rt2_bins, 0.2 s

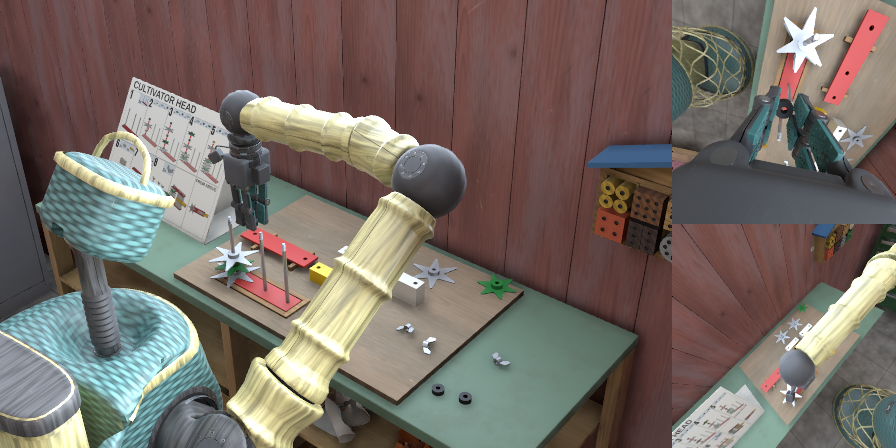R 551 149 213, -2 -1 -100, 100 -9 -1, 20. Camera -588 -949 1194, 67 52 -54, 60 -80 -3

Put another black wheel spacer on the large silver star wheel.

0 137 166 126 128 128 128 231
